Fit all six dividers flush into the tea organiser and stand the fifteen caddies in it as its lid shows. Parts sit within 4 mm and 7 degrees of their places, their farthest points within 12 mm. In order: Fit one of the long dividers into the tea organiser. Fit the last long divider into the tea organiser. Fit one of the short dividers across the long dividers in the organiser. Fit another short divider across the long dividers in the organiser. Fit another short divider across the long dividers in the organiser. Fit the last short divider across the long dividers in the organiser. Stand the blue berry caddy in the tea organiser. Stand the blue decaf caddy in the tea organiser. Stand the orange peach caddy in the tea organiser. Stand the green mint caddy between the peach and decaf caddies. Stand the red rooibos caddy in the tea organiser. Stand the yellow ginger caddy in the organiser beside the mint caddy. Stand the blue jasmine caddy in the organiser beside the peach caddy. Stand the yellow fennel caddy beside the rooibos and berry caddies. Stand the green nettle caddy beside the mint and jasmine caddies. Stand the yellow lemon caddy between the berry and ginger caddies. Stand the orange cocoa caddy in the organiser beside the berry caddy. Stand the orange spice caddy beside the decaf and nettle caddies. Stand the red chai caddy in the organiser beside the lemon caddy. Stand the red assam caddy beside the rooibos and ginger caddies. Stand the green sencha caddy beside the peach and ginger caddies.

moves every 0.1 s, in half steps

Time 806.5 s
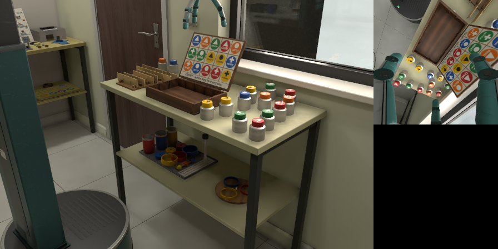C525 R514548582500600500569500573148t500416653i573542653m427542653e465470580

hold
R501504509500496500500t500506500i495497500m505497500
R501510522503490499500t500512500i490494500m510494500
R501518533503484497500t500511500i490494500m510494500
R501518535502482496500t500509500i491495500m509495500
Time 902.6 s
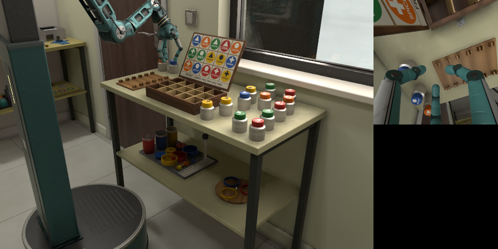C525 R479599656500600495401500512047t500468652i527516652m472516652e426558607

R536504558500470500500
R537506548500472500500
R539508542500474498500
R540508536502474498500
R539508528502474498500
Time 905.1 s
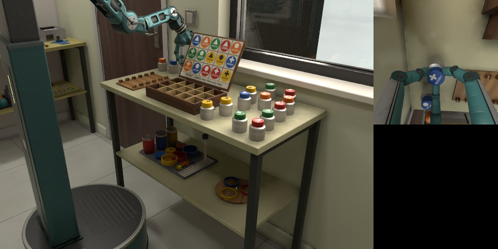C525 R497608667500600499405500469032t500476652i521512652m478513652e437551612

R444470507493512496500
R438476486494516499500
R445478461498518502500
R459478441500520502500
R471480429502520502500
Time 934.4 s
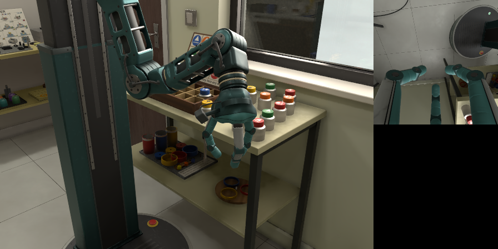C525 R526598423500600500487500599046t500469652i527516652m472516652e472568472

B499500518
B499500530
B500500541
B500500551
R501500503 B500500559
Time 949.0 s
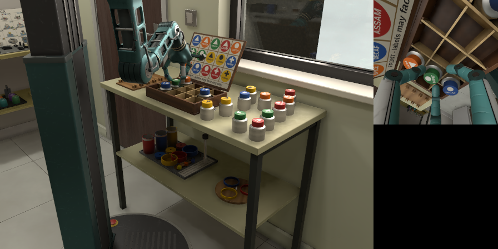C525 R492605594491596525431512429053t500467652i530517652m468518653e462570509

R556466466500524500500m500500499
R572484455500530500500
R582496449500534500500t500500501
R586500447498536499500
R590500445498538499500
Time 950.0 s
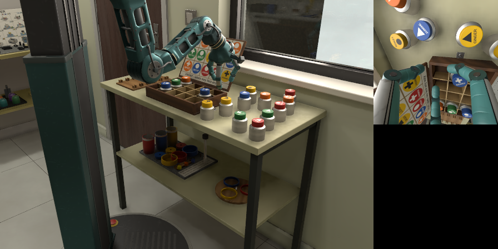C525 R534600571506596526403512479056t500464653i531518652m468518652e470570510

R607500486498532499500
R608500491499530497500
R608502491499530497500
R607500493499530497500
R607500493500530500500
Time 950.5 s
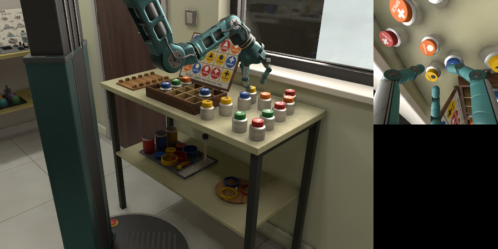C525 R566601567514597521401512510056t500464653i531518652m468518652e488563520

R607500493500530500500
R606500492499528497500
R596504493499526497500
R581510493499524497500
R557520495499518497500
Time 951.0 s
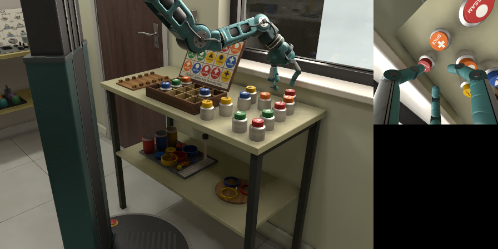C525 R592602565519597517407512534056t500464653i531518652m468518652e508550528

R533528499
R513520501500504500500
hold
hold
hold
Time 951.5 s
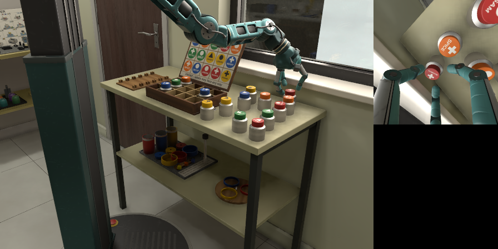C525 R597606564520597516409512539056t500464653i531518652m468518652e512545530

hold
R500506500
R500512500
R502520501
R502524501
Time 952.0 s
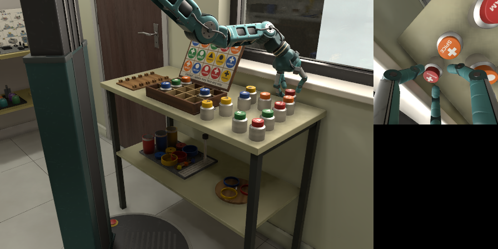C525 R597609565520597516409512539056t500464653i531518652m468518652e512545530

R500522500
R500516500
R500508500
hold
hold
Rt500508500i494497500m508495500
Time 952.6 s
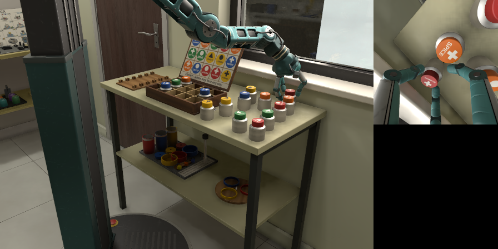C525 R597612565520597516409513539055t500465653i531518652m469518652e513544530

hold
Rm508495500
Rt500503500m505497500
Rt500504499m508495499
Rt500507498m510494498
Rt500508497m511493497
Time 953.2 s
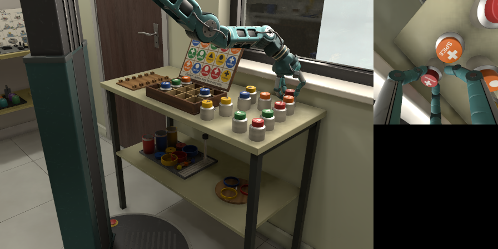C525 R597612565520597516409513539041t500471653i526515652m476514654e513544530

Rt500510496m513493495
Rt500512496
Rt500513495
hold
hold
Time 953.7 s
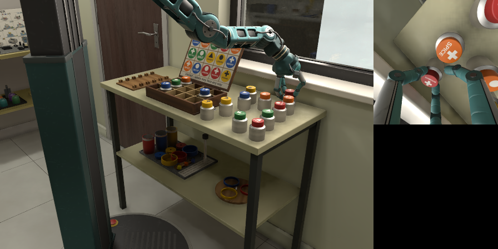C525 R597612565520597516409513539040t500472652i526515652m476514654e513544530

R498498499
R498496499
R498494499
R497490501
R484474504501496503500
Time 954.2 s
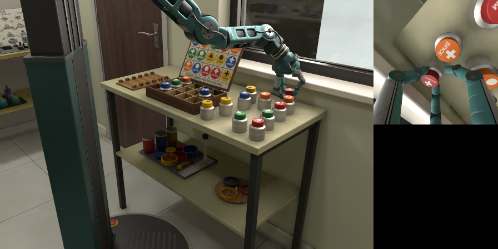C525 R596610564520597516409512539040t500472652i526515652m476514654e512545530

R467454504501492505500
R455436485504490505500
R449426460506490506500
R446428439507492504500
R444436431505492503500
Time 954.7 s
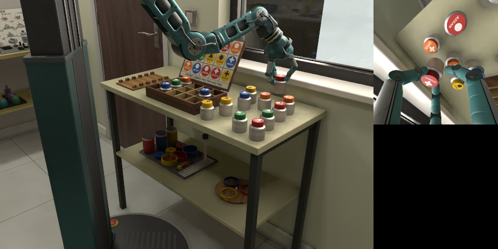C525 R583593556515596522405508531040t500472652i526515652m476514654e502555522

R433458429502494501500
R421478433498494499500
R409498445495496497500
R401510459493498496500
R396512479495498497500
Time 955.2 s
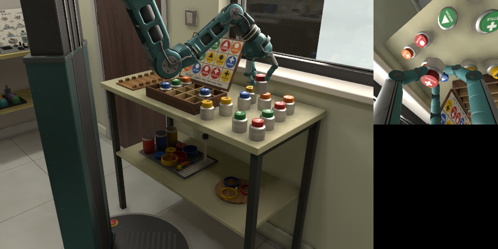C525 R560590542517597520404511527040t500472652i526515652m476514654e484566511

R393508498497496498500
R394504517
R395502527498498499500
R397498535
R398496541499498502500
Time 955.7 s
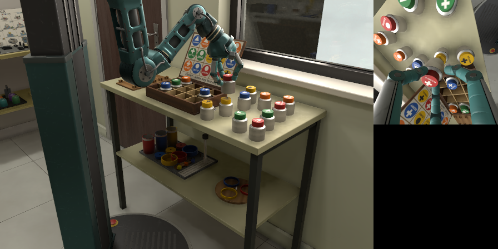C525 R532590548518597518404514525040t500472652i526515652m476514654e464571504

R400494545
R402496546501498503500
R403500549502498501500
R403504549
R405512548500498500500
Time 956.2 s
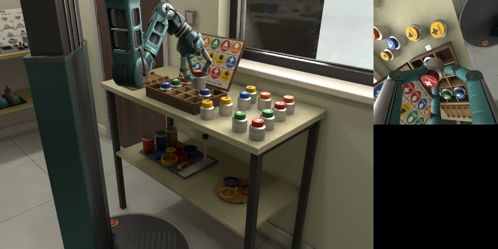C525 R506590560518596519404514523040t500472652i526515652m476514654e459571500

R413524543499496502500
R439532531
R469534516
R489522507
R496508502502500501500
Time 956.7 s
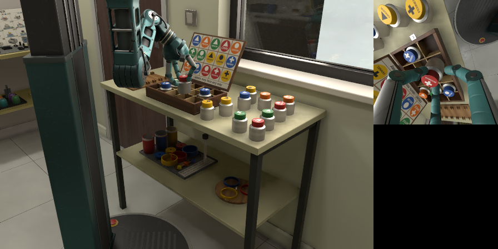C525 R495597565518597519403513522040t500473652i526515652m476514654e458571499

hold
hold
hold
R501512503502500501500
R502522504
R502522501501500503500
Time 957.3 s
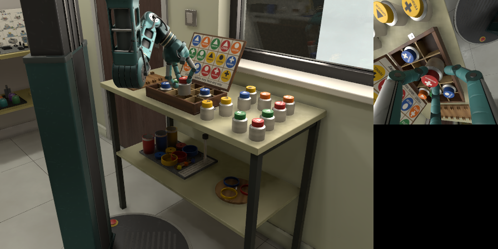C525 R495599566517597520403512522040t500473652i526515652m476514654e458571498

R500514500
R500510500
R500510500
hold
hold
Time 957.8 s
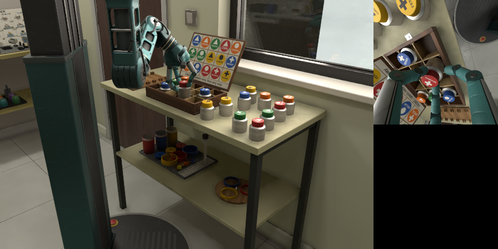C525 R495602566516597520403511522040t500473652i526515652m476514654e458571497

hold
R500508500
R500516500
R498524499
R498526499
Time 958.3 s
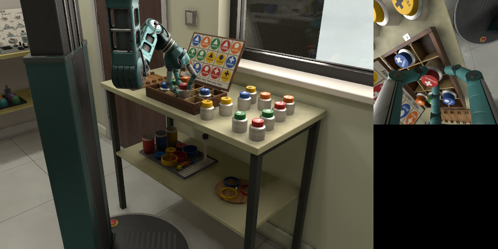C525 R495605566516597520403511522040t500473652i526515652m476514654e458571496

R500524500
R500520500
R500512500
hold
hold
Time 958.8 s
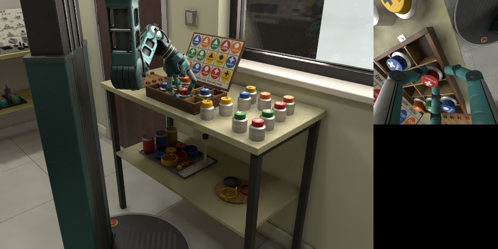C525 R495610566516597520403511522040t500473652i526515652m476514654e458571495

hold
R500502500t500500501m501499499
Rt500499500m501500500
Ri501501500m499500500
Rt500500499i502501500m499501500
Rt500499499i503502500m498501500
R503496499t500498500i503502500m498501500
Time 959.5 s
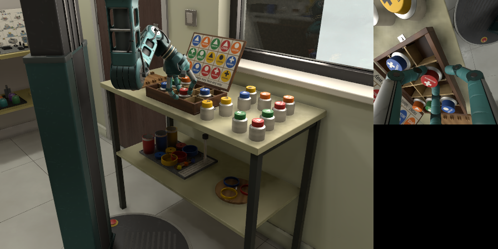C525 R495610566516597520403511522045t500470652i527516652m473515654e458571495

R504470498t500495500i503502500m494503499
R510446495499498502500t500496500i501501500m496502499
R532442486496494502500m498501499
R556456478492490505500
R577480470489486507500
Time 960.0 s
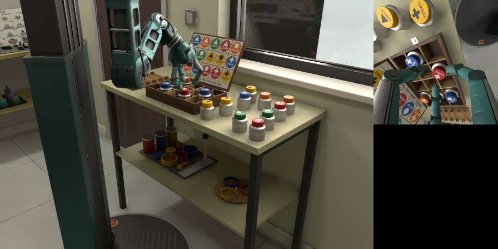C525 R501599563513597518402510518053t500465652i530517652m470518653e458571498

R588500462485484510500
R598512459485482510500
R600514458483482508500
R595514459484482507500
R583516464487484506500
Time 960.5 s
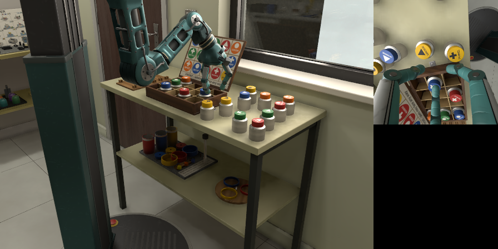C525 R526601552502600506400502501053t500465652i530517652m470517653e465571506

R563518473489488503500
R544518482493494500500
R522512490496498500500
hold
hold
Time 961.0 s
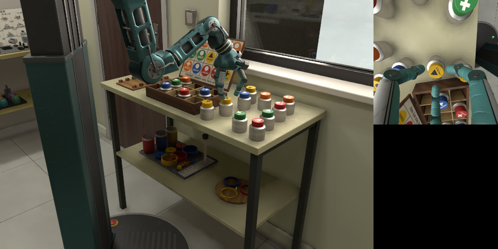C525 R536605548499600500400499495053t500465652i530517652m470517653e470570508

hold
hold
R500520500t500504500i496498500m505497499
R500538500
R498534499t500504500i496498500
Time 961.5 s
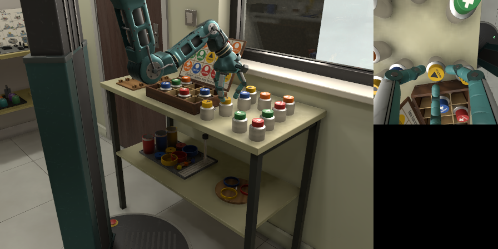C525 R536608548500600500400500495048t500467652i528516652m472516653e469570508

Rt500504500i496498500m504498500
R500502500t500504500i496498500m504498500
Rt500504500i496498500
Rt500504500i496498500m504498500
Rt500504500i496498500m504498500
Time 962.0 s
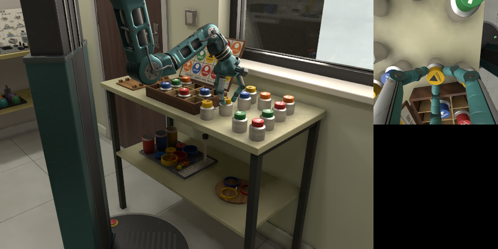C525 R536611548500600500400500495034t500474652i522513653m478513653e468570507

Rt500499500i501500500m504498500
R500496500t500503499i495497498m504498498
R500468500t500507497i490494495m509495496
R499436502500498500500t500508497i489494495
R493418508500496500500t500508497m509495496
R485418517500492500500m508495496
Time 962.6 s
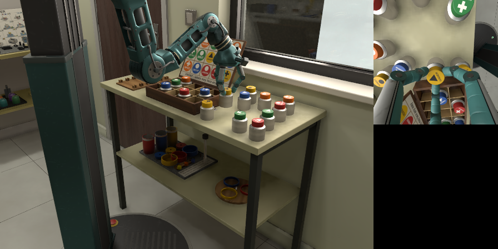C525 R536602548500600500400500494033t500475652i521512652m479512652e471569509

R470436533500484500500i489494495m510494495
R453458551499474502500t500509497i488493495m511494495
R439478566499466502500t500510496i487492494m512493494
R431490575502464501500i487492494
R426496579502462501500i487492494
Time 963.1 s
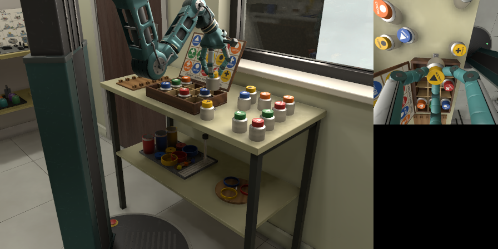C525 R522589562500600500405500470032t500475652i521512652m480512652e471569515

R423496580500460500500i487492494
R425494581500460500500
R429496578501462503500
R436508571501466503500
R446520558502470501500
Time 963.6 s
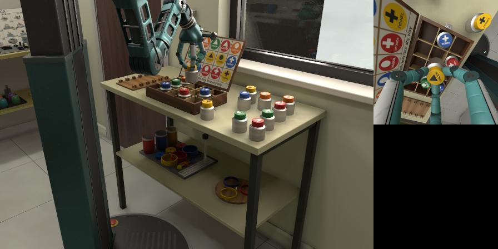C525 R503589583500600499421500439032t500475652i521512652m480512652e468568522

R464534536502480501500
R482538517502490501500
R494526506
hold
R500500500
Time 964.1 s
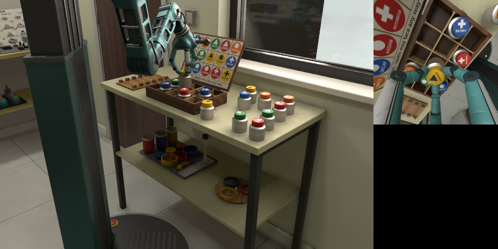C525 R498596589500600500427500432032t500475652i521512652m480512652e466568521

hold
hold
R498510499501500498500
R498520499500500496500
R498526499
R498526499i487491494
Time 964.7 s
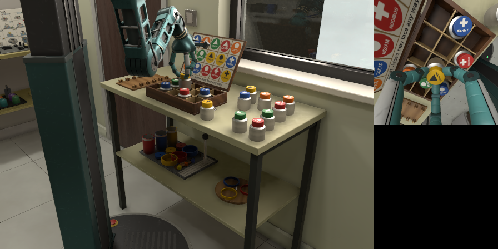C525 R498600588502600500427501432032t500475652i521512652m480512652e465569519

R500532500i487491494
R500538500i487491494
R500534500i487491494
R500524500i487491494
Ri487491494
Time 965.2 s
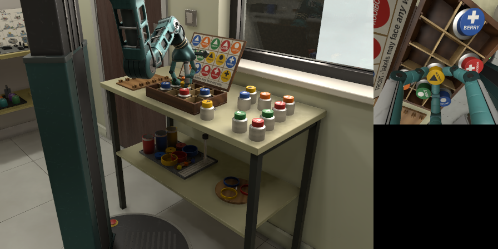C525 R498608588502600500427501432032t500475652i521512652m480512652e464569516

R500502500i487491494
Ri487491494
Ri487491494
Rt500507497i490493496m509495496
R500500500t500503499i497498499m503498499
R500502500t500499500i501500500m499500500
Rt500499500m499501500
Rt500498500i501501500m499501500
Rt500498500i502501500m498501500
R501496498t500495500i504503500m495503500
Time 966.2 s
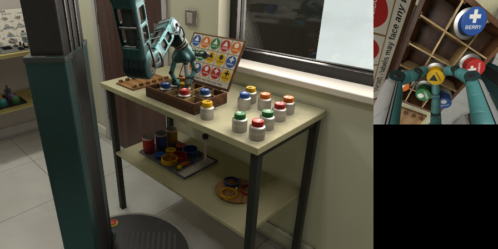C525 R498609589502600500427501432037t500472652i523513652m478513652e464569516

R510472495500502500500
R522450490500506500500
R545452480500510500500
R568472469499514502500
R588490460499518502500
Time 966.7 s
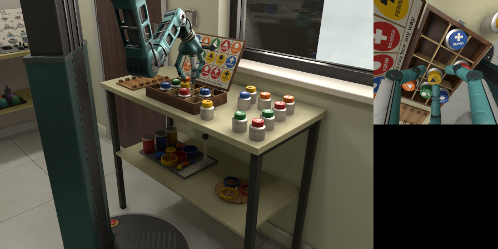C525 R507600584501600500422501437046t500468652i527516652m473516652e467569518

R600502455500522500500
R604506453500522500500
R605506451500522500500i501500500
R604506453500524500500
R604508453500524500500
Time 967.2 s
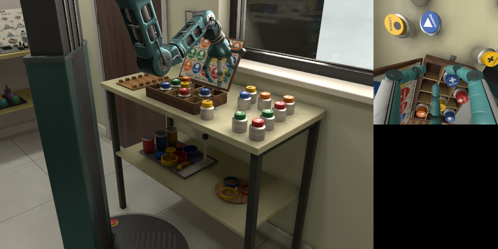C525 R534601572500600500411500454047t500468652i527516652m473516652e476567519

R597508456500522500500
R586508459498518499500
R566512468498514499500
R546514479501510498500
R522510490
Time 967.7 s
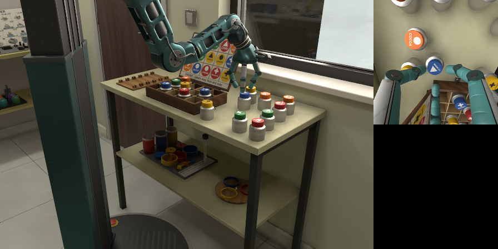C525 R554604563499600500405499468047t500468652i528516652m473516652e486564519

R507504497
hold
hold
hold
hold
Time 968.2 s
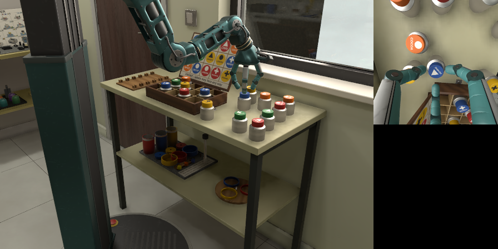C525 R555605562500600500405500469047t500468652i528516652m473516652e486564519

R500520500t500504500i496498500m504498500
R499538497
R499534497t500504500i496498500
R500514500t500504500i496497500m504498500
Rt500504500i496498500
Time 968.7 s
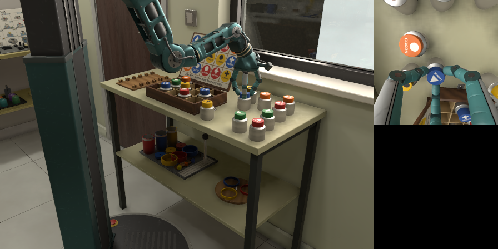C525 R555611562500600500405500469036t500474652i523513653m477513652e486564519

Rt500504500i496497500m504498500
Rt500501500i497498499m502499499
R498496499t500505498i492495496m507496497
R496472500500502500500t500509496i487493493m512493494
R488446500500506500500t500510496i486492494m513492494
R473434502500512500500i487493494
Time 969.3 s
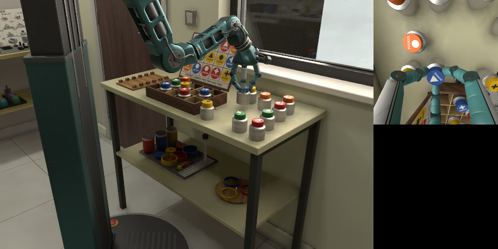C525 R553603562500600500404500472032t500475652i521512652m479512652e485564519

R452440506500516500500
R440456522498516499500
R436472540497514501500
R433482556499512502500
R433484564499510502500
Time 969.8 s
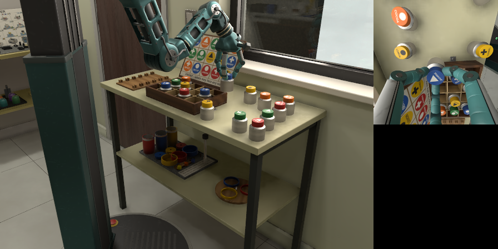C525 R537594571500600500401500484032t500475652i521512652m479512652e480565523

R429484571500508500500
R424484575502508501500
R424482575502508501500
R424484575499510502500
R424484575499510502500
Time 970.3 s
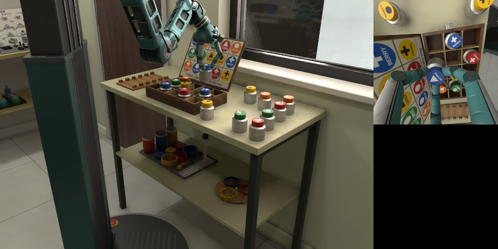C525 R517590591500600500400500493032t500475652i521512652m479512652e475562534

R424484575500508500500
R424482575500508500500
R424482575502508501500
R429486571502508501500
R433494564499508502500
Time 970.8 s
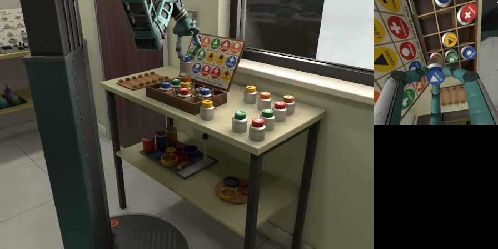C525 R497586611501600500400501500032t500475652i521512652m479512652e469554549

R443516555499506502500
R458538542502504501500
R477548523
R489542510502502501500
R497524501
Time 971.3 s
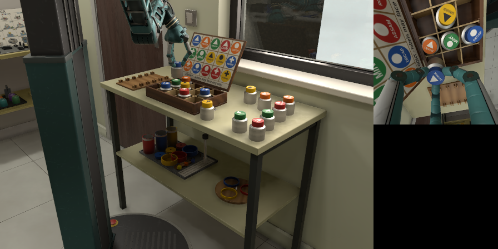C525 R489595619500600500400500503032t500475652i521512652m479512652e465550555

R500508500
hold
hold
hold
R501508498
R501518498501500498500
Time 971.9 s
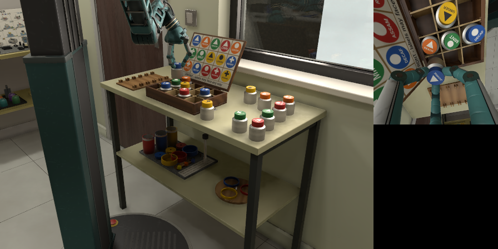C525 R489597619500600500400500504032t500475652i521512652m479512652e465551555

R500524500
R498526499
R498532499
R498538499
R500532500
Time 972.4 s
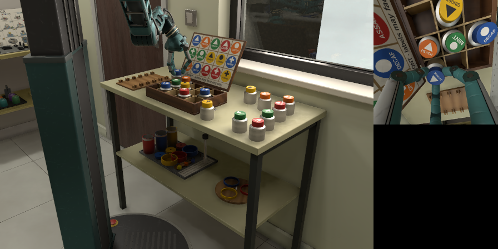C525 R489605619500600500400500504032t500475652i521512652m479512652e464551553

R500524500
R500512500
hold
hold
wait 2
R500500500t500505498i494496498m506496498
